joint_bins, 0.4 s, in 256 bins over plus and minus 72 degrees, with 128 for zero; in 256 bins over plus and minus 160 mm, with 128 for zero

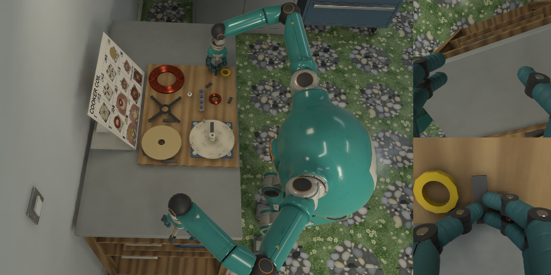R joints 105 104 -93 102 102 -72 10, 453 -472 34, 0 1 -100, 99 16 0, 0, tips 0 -7 144, 12 9 146, -12 9 146. L joints 103 96 -64 105 -76 95 21, 475 374 151, 0 0 -100, 97 -26 0, 77, tips 0 48 146, 12 -46 147, -12 -46 147. Torso joints 382. Base. Camera 383 821 1552, 3 -51 -86, -99 -14 4

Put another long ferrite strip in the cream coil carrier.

129 128 129 128 128 127 128 0 128 128 128 128 128 128 128 128 128 128 128 128 128 128 128 128 156 128 128 128 128 128 128 128 128 128 128 128 128 128
